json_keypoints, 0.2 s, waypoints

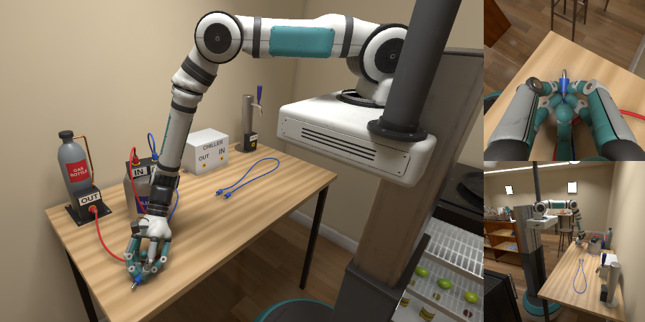R 354 482 15, -33 53 -78, 84 -22 -51, 20, tips 0 -23 147, 20 -6 146, 6 6 144, 13 -17 93, -9 -5 144. Base. Camera -162 668 606, 61 -65 -45, -71 -70 5
{"arm": {"points": [394.3, 418.0, 108.2, 337.5, 486.0, 24.8, 370.6, 477.4, 4.7], "thumb": [0.0, -23.4, 147.3], "index": [19.8, -6.3, 146.5], "middle": [6.3, 6.0, 143.9], "ring": [12.5, -17.3, 93.1], "little": [-9.5, -5.2, 144.5]}, "base": [0.0, 0.0, 0.000]}

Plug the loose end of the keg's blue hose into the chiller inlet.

{"arm": {"points": [394.5, 418.0, 108.7, 339.8, 485.5, 24.1, 369.0, 477.9, 6.4], "thumb": [0.0, -21.5, 146.6], "index": [18.8, -6.4, 147.5], "middle": [-3.2, -3.8, 135.3], "ring": [12.3, -17.1, 94.1], "little": [2.5, 2.8, 136.4]}, "base": [-0.2, 0.0, 0.000]}
